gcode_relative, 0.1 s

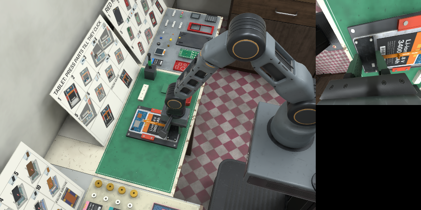R 457 39 29, 0 0 -100, 100 1 0, 37. Base. Camera 294 742 1121, 19 -57 -80, -96 -29 -1

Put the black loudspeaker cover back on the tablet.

G91 G1 X0.0 Y0.0 Z0.0 A0.0 B0.0 C0.0 S49.8
